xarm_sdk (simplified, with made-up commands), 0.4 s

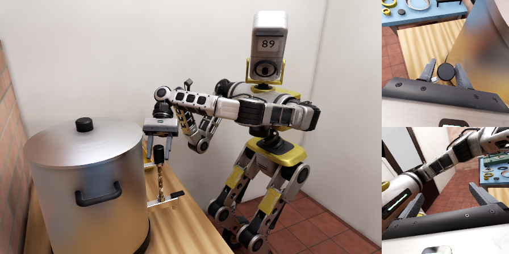R 287 0 347, -28 96 -7, 96 28 -6, 110. L 596 83 277, 46 54 -71, 76 -65 0, 46. Base. Camera 933 767 702, -51 -76 -40, -83 56 0
right.set_servo_cartesian([286.8, 0.2, 346.5, -139.3, -84.8, 65.6])
right.set_gripper_position(850)
left.set_servo_cartesian([596.0, 82.8, 277.5, -179.9, -45.1, 49.4])
left.set_gripper_position(356)
base.move(0.0, 0.0, 0.0)

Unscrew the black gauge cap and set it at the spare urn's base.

right.set_servo_cartesian([286.7, 0.4, 346.6, -139.4, -84.8, 65.7])
left.set_servo_cartesian([600.7, 73.4, 277.5, -180.2, -44.7, 1.9])
base.move(0.1, 0.0, 0.0)
